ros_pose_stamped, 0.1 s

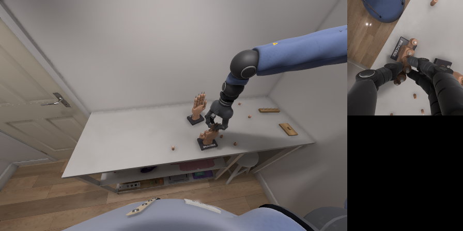R 542 -218 1076, 3 3 -100, 76 65 4, 6, tips 0 -15 177, 15 13 178, -15 14 179. Base. Camera 135 -5 1609, 67 3 -75, 4 -100 -1
pose: {position: {x: 0.5423, y: -0.2176, z: 1.0757}, orientation: {x: 0.420, y: 0.907, z: 0.018, w: 0.007}}
gripper: {position: 0.0061}
thumb: {thumb_x: 0.0000, thumb_y: -0.0148, thumb_z: 0.1769}
index: {index_x: 0.0152, index_y: 0.0133, index_z: 0.1783}
middle: {middle_x: -0.0152, middle_y: 0.0143, middle_z: 0.1786}
base: {forward: 0.0000, left: 0.0000, turn_left: 0.000}

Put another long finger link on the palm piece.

pose: {position: {x: 0.5420, y: -0.2164, z: 1.0726}, orientation: {x: 0.420, y: 0.907, z: 0.018, w: 0.008}}
gripper: {position: 0.0000}
thumb: {thumb_x: 0.0000, thumb_y: -0.0100, thumb_z: 0.1746}
index: {index_x: 0.0152, index_y: 0.0105, index_z: 0.1767}
middle: {middle_x: -0.0152, middle_y: 0.0092, middle_z: 0.1770}
base: {forward: -0.0001, left: 0.0000, turn_left: 0.000}
